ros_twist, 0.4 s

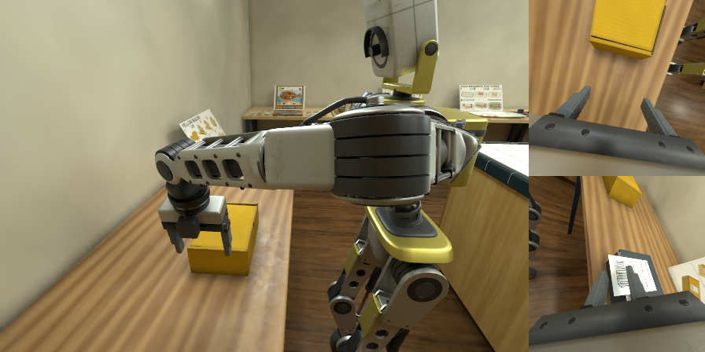R 280 -492 89, 53 67 -52, 74 -7 67, 32. L 481 264 172, -1 -21 -98, -100 2 0, 90. Base. Camera 318 681 517, 8 -91 -40, -100 -8 -1

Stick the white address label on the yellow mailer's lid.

right_twist: {linear: {x: 0.034, y: -0.003, z: -0.005}, angular: {x: 0.00, y: 0.00, z: 0.00}}
right_gripper: {position: 0.032}
left_twist: {linear: {x: 0.000, y: 0.000, z: 0.000}, angular: {x: 0.00, y: 0.00, z: 0.00}}
left_gripper: {position: 0.090}
cmd_vel: {linear: {x: 0.000, y: 0.000}, angular: {z: 0.000}}
